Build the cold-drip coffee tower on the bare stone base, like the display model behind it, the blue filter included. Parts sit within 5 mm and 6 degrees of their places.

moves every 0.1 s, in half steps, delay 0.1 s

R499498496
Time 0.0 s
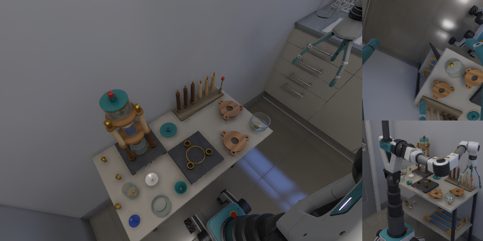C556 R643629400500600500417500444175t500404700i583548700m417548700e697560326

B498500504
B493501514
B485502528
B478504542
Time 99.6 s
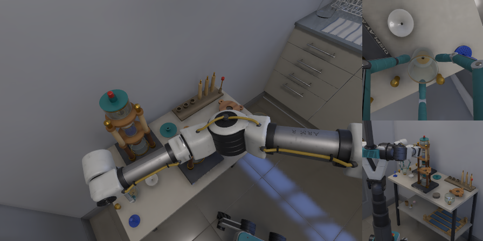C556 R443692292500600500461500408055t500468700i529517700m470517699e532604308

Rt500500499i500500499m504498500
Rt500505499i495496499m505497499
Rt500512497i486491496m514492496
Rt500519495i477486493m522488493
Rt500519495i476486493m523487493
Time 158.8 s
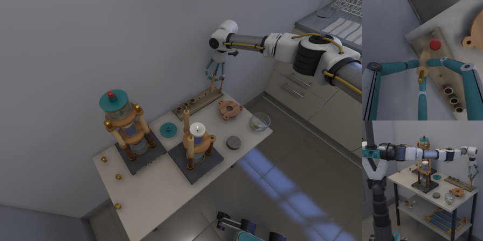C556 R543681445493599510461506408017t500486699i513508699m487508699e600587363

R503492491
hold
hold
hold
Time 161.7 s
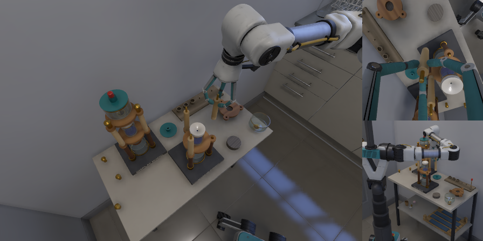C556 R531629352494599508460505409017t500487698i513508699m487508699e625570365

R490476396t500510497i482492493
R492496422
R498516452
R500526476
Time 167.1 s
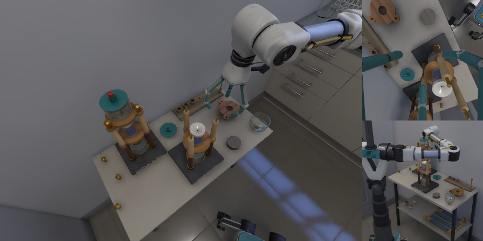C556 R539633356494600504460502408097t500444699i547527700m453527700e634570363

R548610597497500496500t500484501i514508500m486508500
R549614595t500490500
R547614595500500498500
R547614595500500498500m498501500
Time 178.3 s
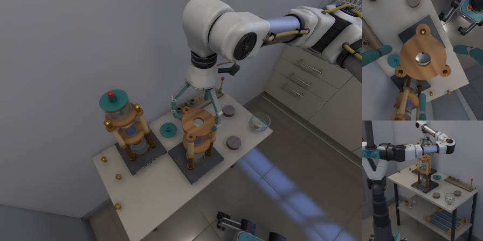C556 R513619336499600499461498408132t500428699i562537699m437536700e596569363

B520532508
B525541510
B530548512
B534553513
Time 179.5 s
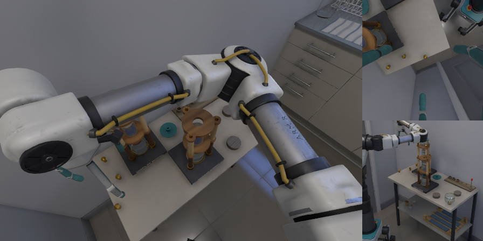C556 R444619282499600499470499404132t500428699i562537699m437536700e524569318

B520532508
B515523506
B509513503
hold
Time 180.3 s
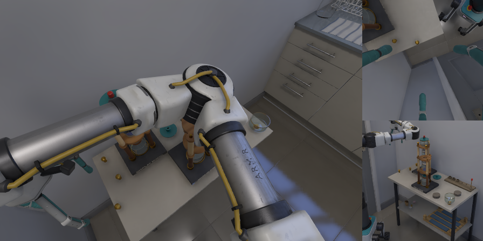C556 R431620272499600499472498404132t500428699i562537699m437536700e513569310

hold
hold
hold
hold
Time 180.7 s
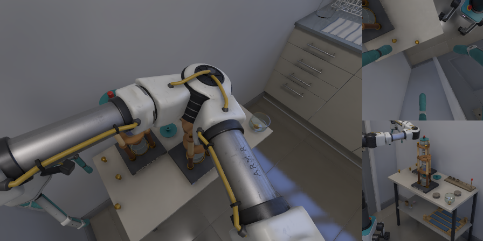C556 R431619271499600499472499404132t500428699i562537699m437536700e512569310

hold
R500490502t500503500i498499500m501499500
R499484508t500509500i494496500m506496500
R493494528500502500500t500513500i489493500m510494500
R488514547500504500500t500513500i489493500m511494500
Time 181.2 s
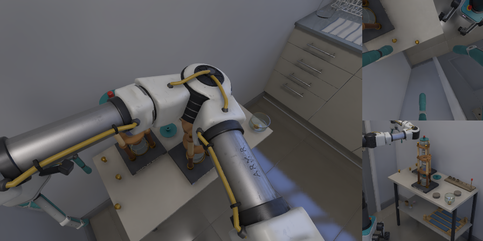C556 R431618272499600499472499404122t500434699i559534699m440534700e512568310

R485552562t500513500i489494500m511494500
R485586566502506500500t500513500i489494500m511494500
R487612563502506500500t500513500i489494500m511494500
R486626561502506500500t500512500i490494500m510494500
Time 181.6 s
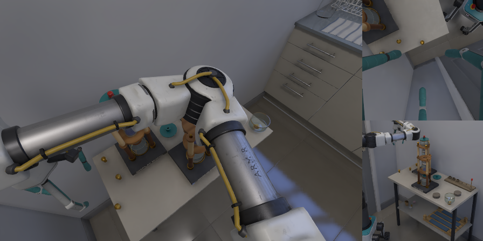C556 R428627281500600499470499405089t500451699i544526699m455526699e515572310

R486632559502506502500t500512500i490494500m510494500
R486634557t500512500i490494500m510494500e512540500
R486634557502506502500t500511500i490494500m510494500e508536499
R488634557t500510500i490494500m510494500e499536496
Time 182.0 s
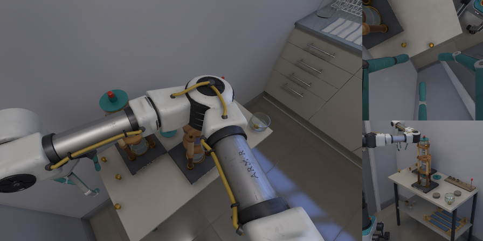C556 R426648291500600499467499406059t500467699i532519699m467519700e516579310

R486634557502506500500t500504500i496498500m509495500e493540493
R486634557502506500500t500503500i496498500m505498500e488542490
R486634557502506502500m501499500
R488634557502506502500t500506499i492495498m506497498
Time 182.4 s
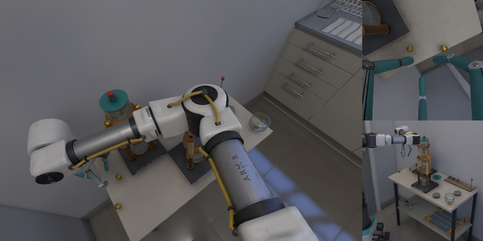C556 R423669300500600499464500407042t500474699i525515699m477514700e514585309

R489630551t500500501i499499500m501499500
R491622542502506502500t500503500i496497499m505497499
R495598527t500497501i502501501m498501501
R499572514
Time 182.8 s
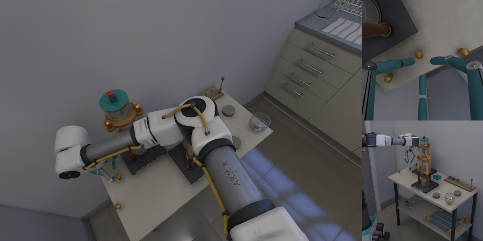C556 R421690308500600500462500408034t500477699i520512699m480511699e510593306

R501540504
hold
R502504498500500500500
hold
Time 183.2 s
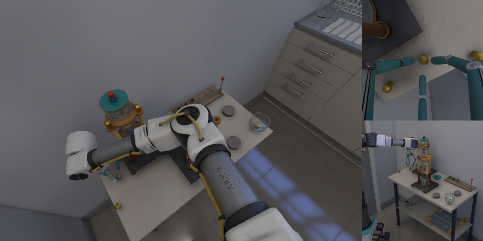C556 R421697310500600500461500408038t500475700i522512699m478513699e509595305

hold
hold
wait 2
R503506495
R505518495
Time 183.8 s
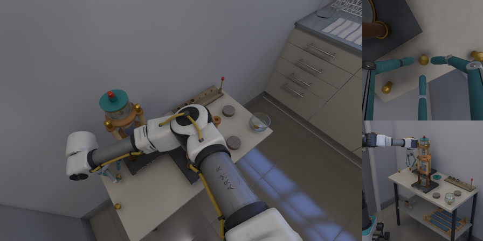C556 R421697310500600500461500408038t500475700i522512699m478513699e509595305

R505536495
R505548495t500503500i498499500m502499500e490516492
R503548495t500509500i493496500m507496500
R502540498t500512500i490494500m510494500
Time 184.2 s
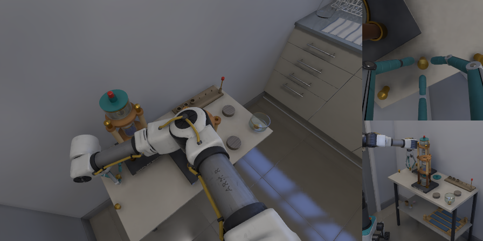C556 R422704309500600500461500408032t500478700i520511699m480511699e508597304

R502524498t500503499i498499499m503498499
Rt500506497i492496497m508495497
Rt500514495i483490494m517491494
Rt500518494i479488492m521488492
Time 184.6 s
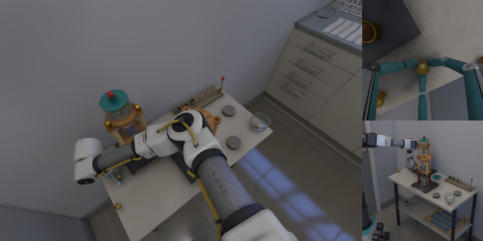C556 R422707309500600500461500408014t500487698i512507698m488506698e507599303

Rt500515496i481489493
hold
hold
R504484497
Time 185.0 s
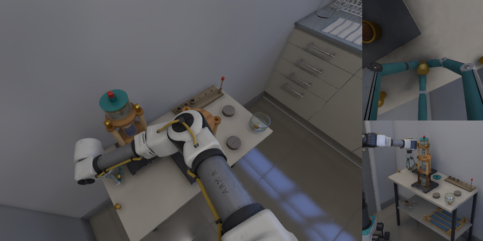C556 R422707309500600500461500408012t500488698i511507698m489506698e507599303

R506468497
R520440497
R537416493
R563398491
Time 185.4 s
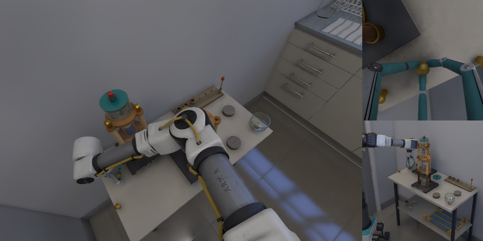C556 R424701309500600500461500408012t500488698i512507698m489507698e511595306

R581388488
R595386485
R597384485498500500500
R599384485
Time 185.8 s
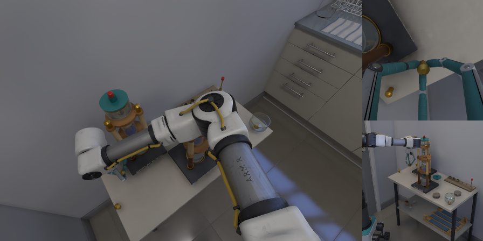C556 R437684307499600500461500408012t500488698i512507698m489507698e526586311

R599384486
R600386488i480490492
R600388492
R601388498
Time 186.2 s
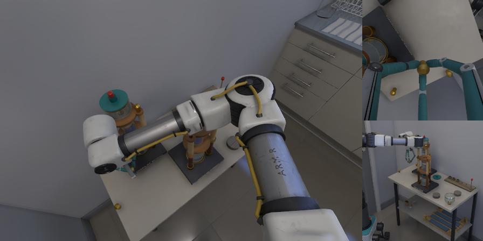C556 R452666306499600500461499408012t500489698i511507698m489507698e543577313

R604390502
R605390508
R606392514
R605394518498500498500
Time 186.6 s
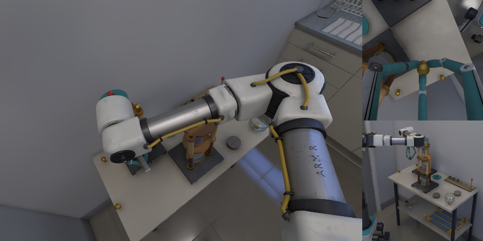C556 R468650307499600500461499408012t500489698i511507698m489506698e561569311

R606396524e610468466
R606398528
R608400534
R608402538
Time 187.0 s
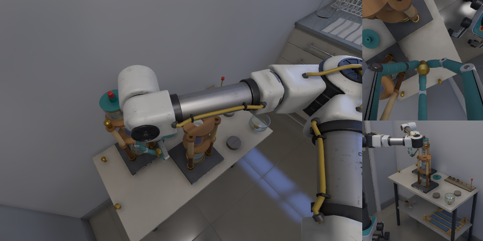C556 R485634311499600499461499408012t500489698i511507698m489506698e577564305

R607404540
R600408539
R591418535498502500500
R572444526
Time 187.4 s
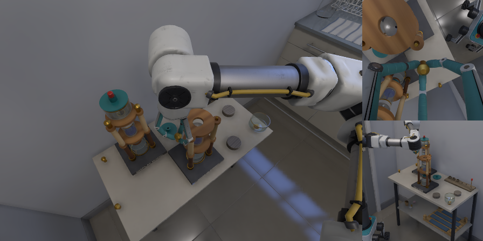C556 R501620318499600499460498408012t500489698i511507698m489506698e590561298

R552472517
R530502511e520504486
R515520503
R504520499i481488492
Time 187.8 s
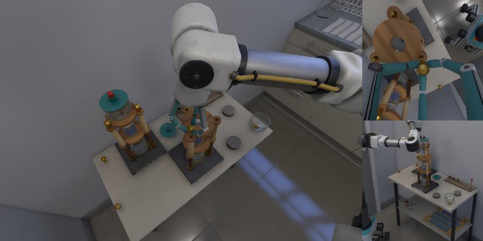C556 R507618320499600498460497408012t500489698i511507698m489506698e595561294

R502512498
hold
hold
hold
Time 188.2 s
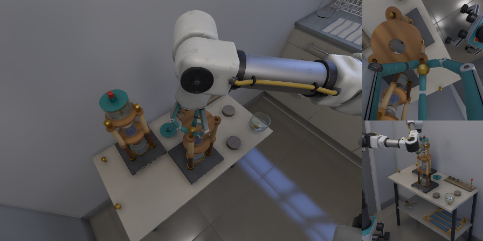C556 R508620320499600498460498408012t500488698i511507698m489506698e595561294

hold
hold
R497496496
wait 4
R500500498
R498504500500498498500
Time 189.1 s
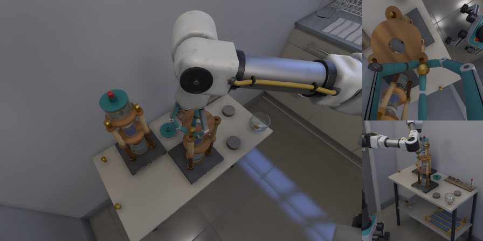C556 R507620320499600498460498408012t500488698i511507698m489506698e595561294

R498508500
R496512501497500496500
R498512500
R498512498
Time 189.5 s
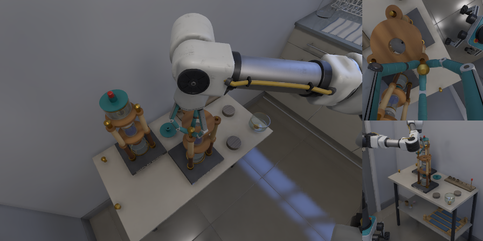C556 R507622321500600497460497408012t500488698i511507698m489506698e594561295

R500512498i480489492m519491493
R499512496
R500512498
R500512498
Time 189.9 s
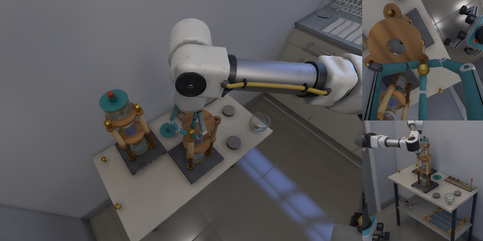C556 R507624321501600497460497408012t500489698i511507698m489507698e594561295

R502512498i480489491m518489492
R501510496
R501510496
R499508496
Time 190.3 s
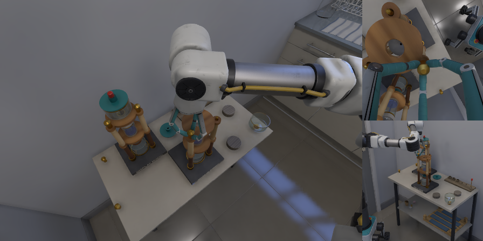C556 R507626321501600497460497408012t500489698i511507698m489507698e594561295

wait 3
R500500498t500508498i487493495m512493496
R500498498t500502499i497498499m503498499
Rt500499500i501500500m499500500
Rt500499500i501501500m499501500
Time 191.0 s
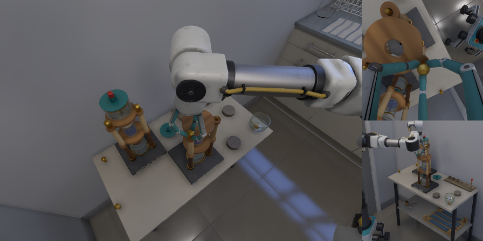C556 R507626321500600497460497408014t500488698i512507698m489507698e594561295

Rt500498500i501501500m499501500
R499494496t500498500i502501500m498501500
R501482496t500492500i506503500m494503500
R499466496t500489501i508504501m491505501
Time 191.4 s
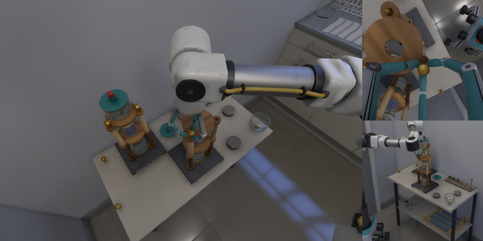C556 R507626321501600497460497408019t500485698i514509699m486508699e594561295

R499446496i507504501
R495434497t500497501i503501501m497501501
R480444489t500499500i501501500m499500500e476508516
R458464481
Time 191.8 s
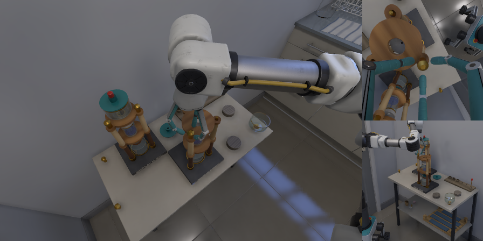C556 R507619321500600497460497408037t500475699i522512700m479512700e593561296

R425490469502500502500t500499500
R399508459
R378520451
R369526446503500504500
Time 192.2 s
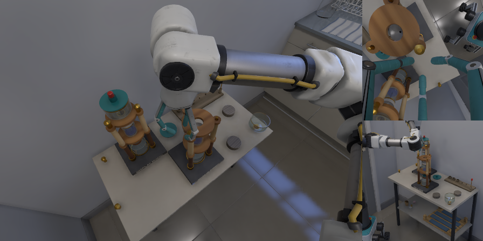C556 R495617317500600498460498408038t500475699i522513699m478512699e582562303

R362528445505498503500
R362528445
R361526449505500503500
R359528458
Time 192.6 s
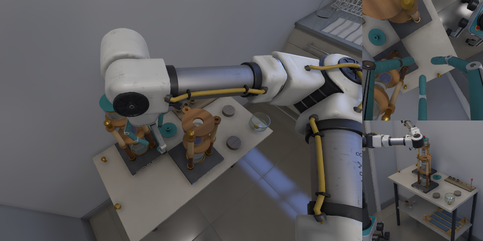C556 R474622309499600500461499408038t500475699i522513699m478512699e562566310

R359528470505500503500
R357528483505500503500e366530514
R358530499505500505500e373526504
R358528513e373528496
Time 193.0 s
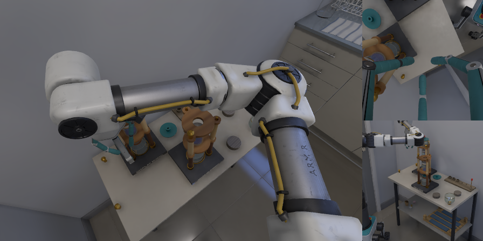C556 R451627305499600501460501408038t500475699i522513699m478512699e540572313

R361528529505500505500e376528489
R365528542e377526483
R370528556505500503500
R376528567505500503500
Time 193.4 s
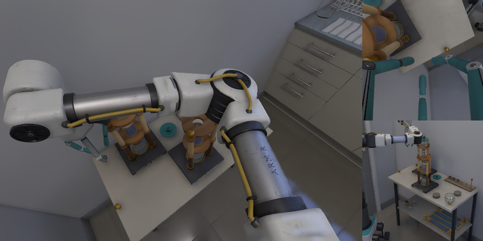C556 R429632311497600503460501408038t500475699i522513699m478512699e520576311

R381534574507500505500
R389546574
R400568568507500505500
R415590560507500505500
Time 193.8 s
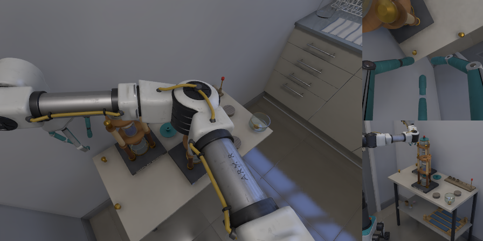C556 R410638322496600504460502408038t500475699i522513699m478512699e502579306

R437612546507500505500
R459628532507500505500e458548471
R480640516507500505500e478552480
R493644507e491558481
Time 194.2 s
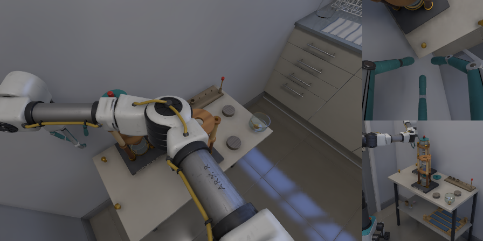C556 R400655330494600507460504408038t500475699i522513699m478512699e494586301

R500648500505500503500e492562479
R502646498505500503500e490562477
R502642498505500503500e487562472
R503630495505500503500e485556472
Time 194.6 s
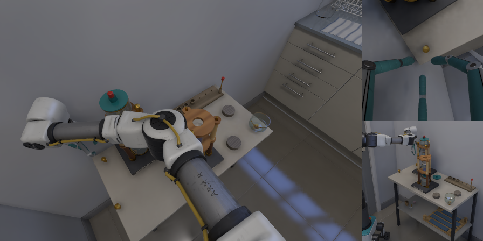C556 R399679331493599509460506408038t500475699i522513699m478512699e492595298

R504604497
R503574495
R504540497502500502500
hold
